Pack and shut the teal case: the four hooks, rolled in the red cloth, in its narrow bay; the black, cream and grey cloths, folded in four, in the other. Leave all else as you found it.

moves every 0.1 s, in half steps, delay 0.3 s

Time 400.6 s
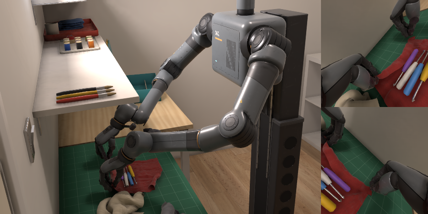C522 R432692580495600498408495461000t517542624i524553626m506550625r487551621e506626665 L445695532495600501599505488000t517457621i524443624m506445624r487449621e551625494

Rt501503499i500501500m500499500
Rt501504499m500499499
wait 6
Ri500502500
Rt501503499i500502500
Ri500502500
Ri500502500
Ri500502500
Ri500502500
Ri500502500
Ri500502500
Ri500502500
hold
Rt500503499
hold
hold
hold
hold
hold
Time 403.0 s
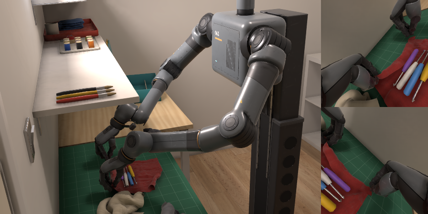C522 R432692580495600498408495461000t515540623i524550625m506551624r487552621e506626665 L445695532495600501599505488000t517457621i524443624m506445624r487449621e551625494

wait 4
Ri500503500
Ri500503500
Ri500503500
Ri500503500
Ri500502500
hold
Ri500503500
Ri500503500
Ri500503500
Ri500503500
Ri500503500
Ri500503500
Ri500502500
Ri500505501
R501500498500494500500t501502499i500504500m500501500r500501500
R502498497500488500500t501500499i500505500
R504498498500484500500t500493499i501505499m500507500r499507500
R505498496498478499500t500498500i501509501m500502500r500502500
R506498494498474499500t500494500i501509499m500506500r499506500
R505498496501472498500t501497500i501506500r500503500
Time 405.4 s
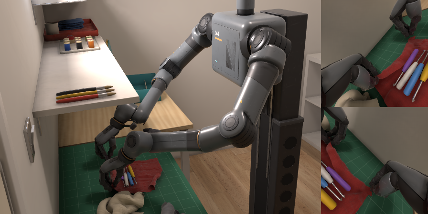C522 R432691580495600498411495455000t515539623i524551625m506552624r487553621e506625666 L445695532495600501599505488000t517457621i524443624m506445624r487449621e551625494

R505498496501470498500t501494500i501506500m500507500r499507500
R505498496499468497500t501497500i500503500m500504500r500503500
R504498493498466499500t500496500i500504500m500505500r500505500
R503498495500464500500t500498501
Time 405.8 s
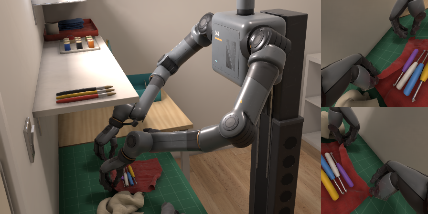C522 R434691579496600498422496438009t516533623i525560625m506558624r486559621e503622668 L445695532495600501599505488000t517457621i524443624m506445624r487449621e551625494

R505498496501464498500t500496500i500504500m500504500r500505500e466450501
R504496498499466497500t501498501i500502500r500503500
R502496497499466497500t501497500i500503500m500504500r500504500
R502498497499466497500m500502500r500502500
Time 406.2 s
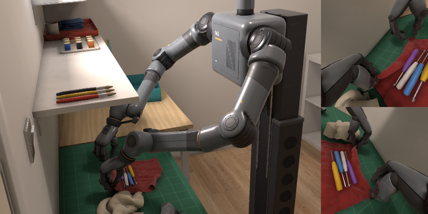C522 R435691578497600497441496419019t516529623i525564625m506564624r486564621e498615670 L445695532495600501599505488000t517457621i524443624m506445624r487449621e551625494

R503498499501468498500t500496500i500504500m500504500r500503500
R503498499501468498500t500498500i500501500m500501500r500501500
R501500498499470497500t500496500i500503500m500504500r500503500
R501502498498470499500t500499500i500501500m500502500r500502500e488494478
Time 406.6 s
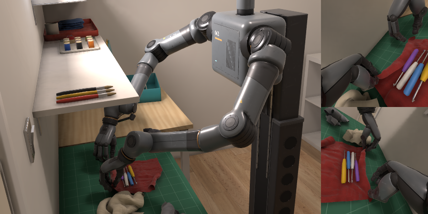C522 R436691577498600497463496407025t517526623i525568625m506567624r486568621e490604667 L445695532495600501599505488000t517457621i524443624m506445624r487449621e551625494

R499504497498470499500t500496500i500504500m500504500r500504500
R499506497499470497500t500498500i500502500m500501500r500502500
R497510501499470497500t500496500i500504500m500503500r500503500
R497510501498472499500t500498500i500501500m500501500r500501500
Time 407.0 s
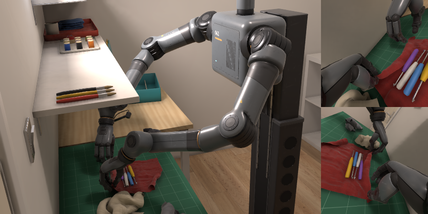C522 R435691577499600497485497401031t517523623i526570625m506571624r485571621e487600663 L445695532495600501599505488000t517457621i524443624m506445624r487449621e551625494

R497508501500478500500t500497500i500503500m500504500r500503500
R497506501500482500500
R498504499t500498500m500502500
hold
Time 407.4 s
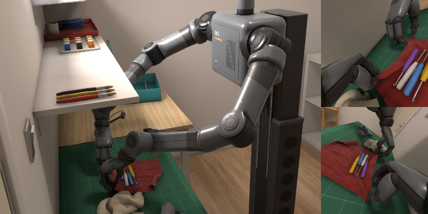C522 R435693577501600496506496400037t517520623i526574625m506574624r485574621e487604657 L445695532495600501599505488000t517457621i524443624m506445624r487449621e551625494

hold
hold
R500504500
R501508498
R503512499500498500500
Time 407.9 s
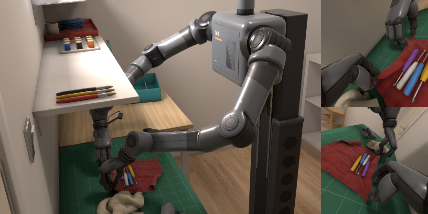C522 R434694577501600496512496401042t517518623i526576625m506576624r485576621e487606654 L445695532495600501599505488000t517457621i524443624m506445624r487449621e551625494

R503516499
R502516497
R502514497
R501512498
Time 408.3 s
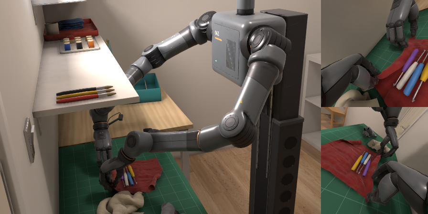C522 R434696577501600497513497401042t517518623i526576625m506576624r485576621e487607653 L445695532495600501599505488000t517457621i524443624m506445624r487449621e551625494

R501510498
hold
hold
hold
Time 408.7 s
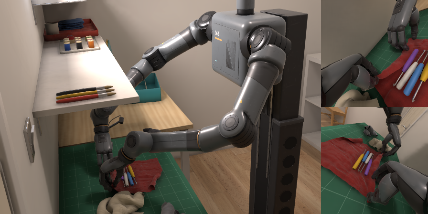C522 R435699576501600497513497401042t517518623i526576625m506576624r485576621e488609651 L445695532495600501599505488000t517457621i524443624m506445624r487449621e551625494

R501502498t500502500i500499500m500498500r500499500
R499502497502500501500t501505500i500497500m500499500r501494500
R501502496t501512499i499493499m500498500
R502502494t501519496i499490498m500496499
R502502494t501520496i499490498m500494499r500497500
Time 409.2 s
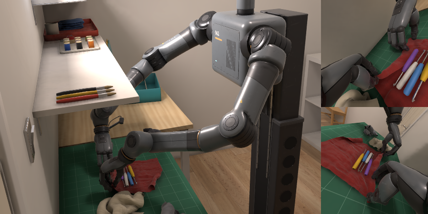C522 R435700576501600497513497401041t517517623i526575625m506575624r485575621e488609650 L445695532495600501599505488000t517457621i524443624m506445624r487449621e551625494

R501502496t501515496i499492498m500493499r500496500
R501500496i500494499m500494499r500496500
R501498496t500505499i500495499m500495499r500495500
R501498496i500496500m500496500r500496500
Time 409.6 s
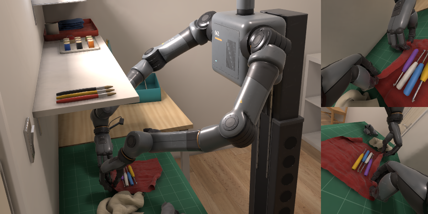C522 R435700575500600498513498401014t518537620i525564623m506570623r485569621e488609649 L445695532495600501599505488000t517457621i524443624m506445624r487449621e551625494

R502500494498500499500t500503500i500496500m500497500r500496500
R502500494t500503499i500496499m500497500r500497500
R502500494t501504499i500495499m500497500r500496500
R502500494t501505499m500497500
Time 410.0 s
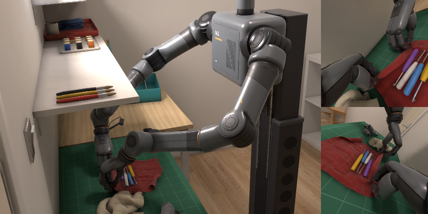C522 R435700574500600497513497401002t518543619i525559622m506564623r486564621e488609649 L445695532495600501599505488000t517457621i524443624m506445624r487449621e551625494

R502500494i500495499m500497500
R501500496499500502500t501506498i500494498r500498500
R501500496t501507498i499493498m500497500r500497500
hold
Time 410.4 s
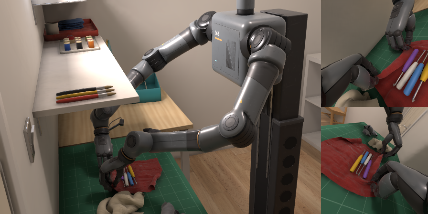C522 R435700572501600497513497401000t518543619i525558623m506561623r486559621e488610648 L445695532495600501599505488000t517457621i524443624m506445624r487449621e551625494

R501500496
Rt501508497i499491497m500497499r500498500
R501500498t501509497
hold
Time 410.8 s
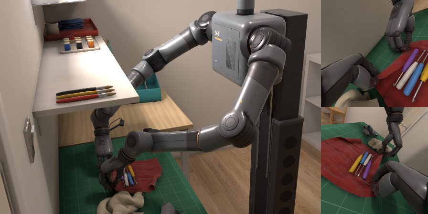C522 R436700572500600496513496401000t518544620i525558623m506559623r487557621e488610647 L445695532495600501599505488000t517457621i524443624m506445624r487449621e551625494

R500500500m500497499
R500500500498500499500r500499500
hold
Ri499490497
hold
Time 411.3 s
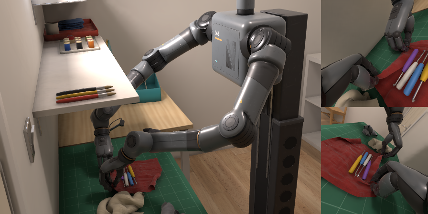C522 R436700571500600496513496401000t518544620i524558624m506558623r487555621e488610647 L445695532495600501599505488000t517457621i524443624m506445624r487449621e551625494

Rt501510496m500497499
Rr500499500
Rm500497499
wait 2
R500500500
R499494502500504500500e494488508
R501486503500508500500
R499478504500510500500m500497499
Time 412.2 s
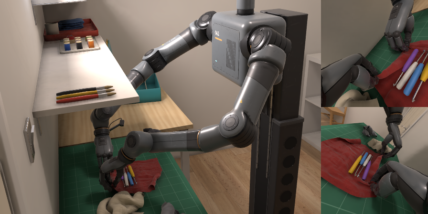C522 R436700571501600496513495401000t517543621i524557624m506557623r487553621e488610647 L445695532495600501599505488000t517457621i524443624m506445624r487449621e551625494

R501476506500510500500
R502478504500510500500t502511496
R502482501500508500500m500497499
R500490500i499490497
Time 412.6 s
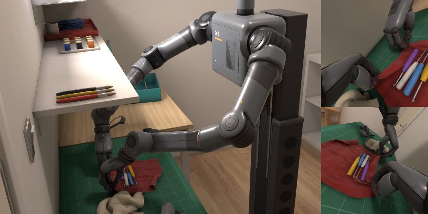C522 R436696572501600495507495400000t517543621i524557624m506557623r487553621e487607651 L445695532495600501599505488000t517457621i524443624m506445624r487449621e551625494

Rm500496499
Rt502512495i499489496r500499500
hold
Ri499489496m500496498
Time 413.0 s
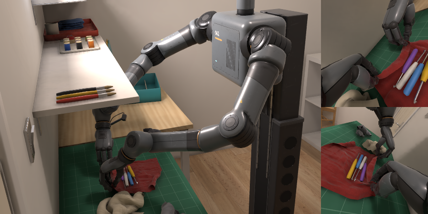C522 R436693572500600495502495400000t517543621i524557624m506557624r487553621e486604655 L445695532495600501599505488000t517457621i524443624m506445624r487449621e551625494

Rr500499500
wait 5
R505496503500502500500 L506496502
R511494505 L512494503499498497500
R514492507500504500500 L518490502
R516490508500506500500 L521486504501498496500
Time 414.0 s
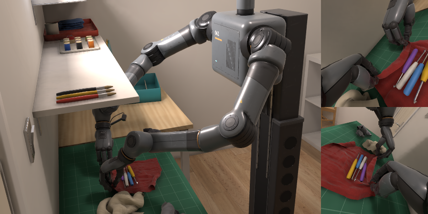C522 R436693572500600495503495400000t517543621i524557625m506556624r487552621e486604655 L445695532495600501599505488000t517457621i524443624m506445624r487449621e551625494

R521490509500506500500 L524488504499498494500
R522490510500506500500 L526488505499498494500
R523492508500504500500 L527490506
R523494508500504500500 L526492508499498497500
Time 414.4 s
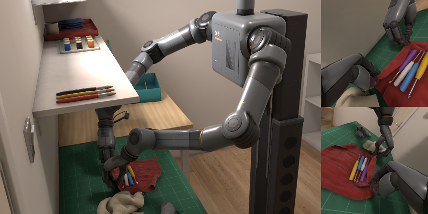C522 R439692573500600495499495400000t517543621i524557625m506556624r487552621e487602660 L448693533497600500599503490000t517457621i524443624m506445624r487449621e553625492

R523496508500506500500 L524496507499496497500
R522496507500506500500e501482517 L526496505
R522496507500504500500 L527498506500498500500
R523496508500504500500 L527498506
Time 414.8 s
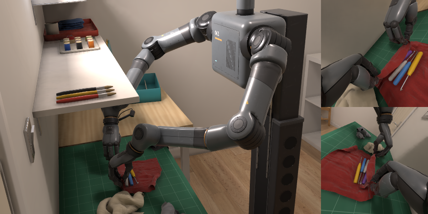C522 R444690575500600495496495400000t517543621i524557625m506556623r487552621e487599665 L454691534500600500600500491000t517457621i524443624m506445624r487449621e557625490

R525498509502504501500 L529500507500498500500
R526498508500504500500 L528498509
R524498507500506500500 L528500509500498500500
R524500507 L526500508
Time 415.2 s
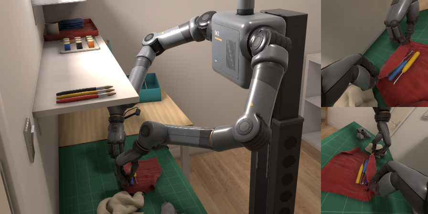C522 R449689577500600495492495400000t517543621i524557625m506556623r487552621e488596669 L460690536500600500600500493000t517457621i524443624m506445624r487449621e561626489

R523502508500504500500 L529502507502498501500e519502493
R524504507500506500500 L529504507501496503500
R526506505500506500500 L530508508
R526506508499506502500 L532508509501498503500
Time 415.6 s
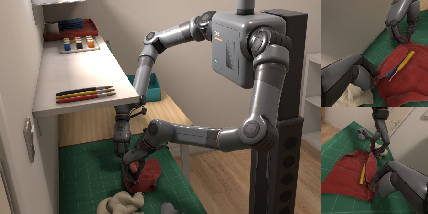C522 R454689579500600495489495401000t517543621i524557625m506556623r487552621e490595673 L466690538500600500600500494000t517457621i524443624m506445624r487449621e566627488

R526508508500506500500 L530510508499498504500
R523510506500504500500 L527512506499496504500
R518510505500502500500 L523510506
R515506503500502500500 L517508504502498501500
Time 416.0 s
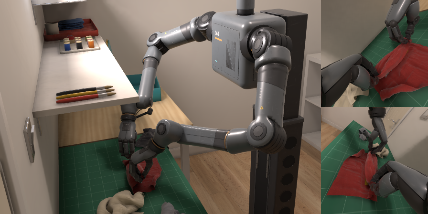C522 R460690580499600495484495401000t517543621i524556625m506556623r487552621e494598678 L473692539498600500600502496000t517457621i524443624m506445624r487449621e572629487

R506502502 L508506503
hold
L500500500
hold
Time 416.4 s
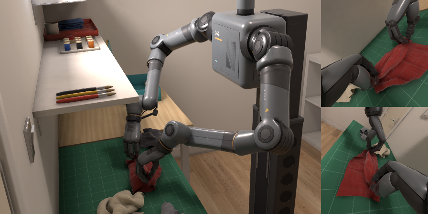C522 R464691581499600495482495402000t517543621i524556625m506556623r487552621e497602680 L478694541496600500600504499000t517457621i524443624m506445624r487449621e577631488

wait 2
R500502500 L496504499499500502500
R497506501 L491510496499498502500
R494508501 L487514494
R494506501 L484514494500498500500
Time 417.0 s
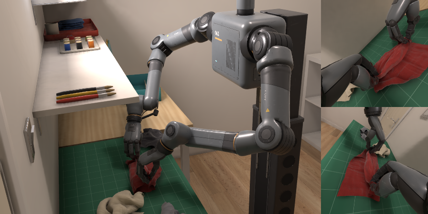C522 R464692581499600495482495402000t517543621i524556625m506556623r487552621e497602681 L478694541495600500600505499000t517457621i524443624m506445624r487449621e577631488

R496506499 L484516494500496500500
R497508501 L487514494
R496506502 L491510496500498500500
R496504502t501511496i499490496m500497499 L493508496t501489496i499509497
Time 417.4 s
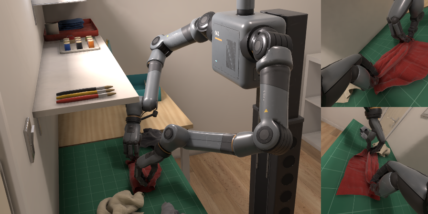C522 R463693582499600495482495402000t517543621i524556625m506556623r487552621e497602680 L475697540495600500600505500000t517457621i524443624m506445624r487449621e576632490

Rt501507498i499492498m500498500 L497504498t501493498i499507498m500503499
R499500502t501505499i499493498m500499500 Lt501495498i500506498m500502499
Rt501502499i500495498m500499500r500502500 Lt501497499i500504498m500501499r500498500
R501500503t500497501i500499499m500502501r500505500 Lt500503501i500501500m500499500r500495500
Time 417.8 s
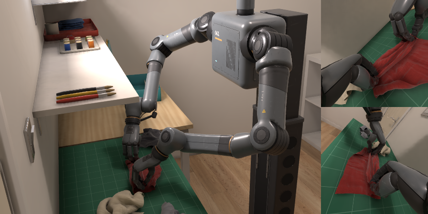C522 R462694582499600495482495402000t517543621i524556625m506555623r487552621e496602679 L473699539495600500600505502000t517457621i524443624m506444624r487449621e574633491

Rt500493502i500502500m500503501r499506500 Lt500507502i500498501m500498501r499493500
Rt500492502i500503500m500504501r499506500 Lt500509502i500497501m500496501r499493500
Rt500493501i500504500m500503500r500504500 Li500496500
R499500502t500496500i500502500 Li500498500m500498500
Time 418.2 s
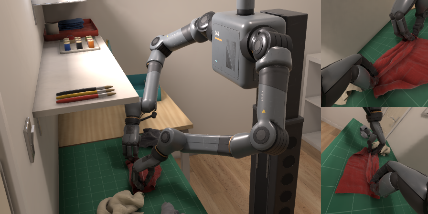C522 R462694582499600495482495402000t517542622i524557625m506556624r487554621e496602679 L473699539495600500600505502000t517458622i524443624m506444624r487447621e574633492

hold
Rt500498500i500502500m500502500r500502500 Lt500502500i500498500m500498500r500498500
hold
hold
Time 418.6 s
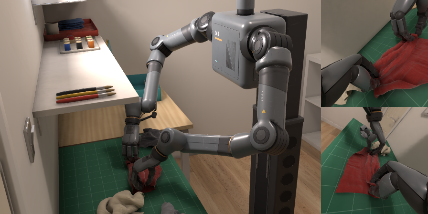C522 R462695582499600495482495402010t517534624i525560625m506560625r486560621e496602679 L473699539495600500600505502010t517466624i525440625m506440625r486440621e574633492

hold
Rt500498500i500501500m500502500r500502500 Lt500502500i500499500m500498500r500498500
R500498500
R501498503i500501500 Lt500501500i500499500
hold
Rt500498500i500502500m500502500r500502500 Lt500502500i500498500m500499500r500498500
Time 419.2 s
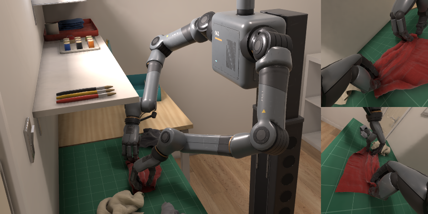C522 R462695582499600495482495402014t517532624i525562625m506562625r486562621e496602679 L473699539495600500600505502014t517469624i525438625m506438625r486438621e574633492

hold
Rt500499500m500501500 Lr500499500
L501500498
Rt500498500i500502500m500502500r500502500 Lt500501500i500498500m500498500r500499500
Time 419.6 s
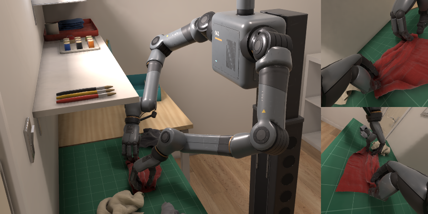C522 R462694583499600495482495402017t517530624i525563625m506564625r486564621e496602680 L473699539495600500600505502017t517470624i525437625m506436625r486436621e574633492

R499500502
Lt500501500
Lr500499500
Rt500498500i500502500m500501500r500502500 Lt500502500i500498500m500498500r500498500
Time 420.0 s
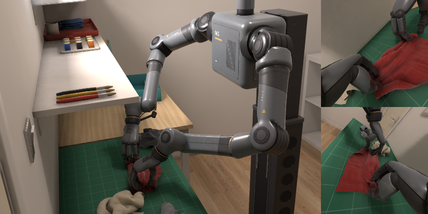C522 R462694583499600495482495402020t517529624i525565625m506565625r486565621e496602680 L473700538495600500600505502020t517472624i525435625m506435625r486435621e574633491

R501498503 Lt500502500
Rt500498500i500502500m500502500r500502500
R501494503t500498500i500502500m500502500r500502500 L500492500t500503500i500498500m500498500r500498500
R501488503t500498500i500502500m500502500r500502500 L501484498t500502500
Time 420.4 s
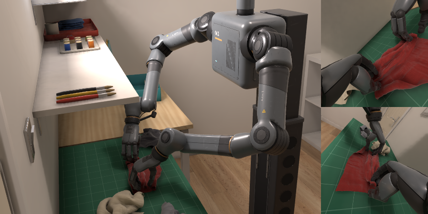C522 R462694583499600495482495402024t517527624i525567625m506567625r486567621e496602680 L473700538495600500600505502023t517473624i525433625m506433625r486433621e574633491

R502480504t500498500i500502500m500503500r500502500 L502476497t500503500i500497500m500497500r500497500
R502474504t500498500i500502500r500502500 L502468497i500499500m500498500e498486484
R503472502t500497500i500503500m500503500r500502500 L502466497t500503500i500497500m500497500r500497500e498484482
R505476503r500502500 L504470498t500502500i500499500m500499500r500499500
